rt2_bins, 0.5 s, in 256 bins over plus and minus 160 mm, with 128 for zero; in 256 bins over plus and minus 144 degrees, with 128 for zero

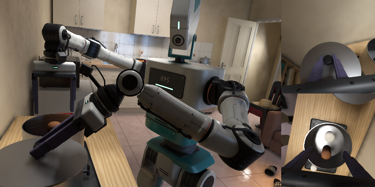R 554 -133 316, 0 0 -100, 97 -25 0, 105. L 672 119 318, 67 -37 -64, -48 -88 0, 31. Base. Camera 798 592 585, -64 -73 -25, -76 64 10

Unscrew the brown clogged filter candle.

0 121 105 110 128 128 120 135 128 128 128 128 128 128 254 128 128 128
